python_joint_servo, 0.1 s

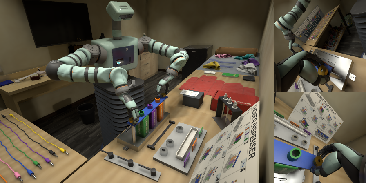R joints 64 73 -60 107 75 -81 91, 550 -303 156, -1 0 -100, 98 -21 -1, 34, tips 15 17 104, 21 62 105, 6 64 105. L joints 75 36 -60 88 119 -77 -16, 477 -14 156, 0 0 -100, 12 99 1, 33, tips 13 -16 104, 21 -62 105, 5 -61 105. Torso joints 255. Base. Camera 1030 -656 544, -71 58 -40, 65 76 -6
right.servo_j([1.115, 1.282, -1.041, 1.874, 1.311, -1.412, 1.583])
right.gripper.move(0.034)
right.move_thumb(0.015, 0.017, 0.104)
right.move_index(0.021, 0.062, 0.105)
right.move_middle(0.006, 0.064, 0.105)
left.servo_j([1.314, 0.627, -1.050, 1.536, 2.070, -1.338, -0.273])
left.gripper.move(0.033)
left.move_thumb(0.013, -0.016, 0.104)
left.move_index(0.021, -0.062, 0.105)
left.move_middle(0.005, -0.061, 0.105)
torso.move(0.255)
base.move(0.000, 0.000, 0.000)

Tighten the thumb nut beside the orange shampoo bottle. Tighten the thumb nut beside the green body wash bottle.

right.servo_j([1.049, 1.344, -0.985, 1.811, 1.439, -1.073, 0.917])
right.gripper.move(0.036)
right.move_thumb(0.013, 0.015, 0.104)
right.move_index(0.021, 0.064, 0.105)
left.servo_j([1.335, 0.712, -1.135, 1.728, 1.712, -1.142, 0.283])
left.gripper.move(0.035)
left.move_thumb(0.014, -0.015, 0.104)
left.move_index(0.020, -0.063, 0.105)
left.move_middle(0.006, -0.063, 0.106)
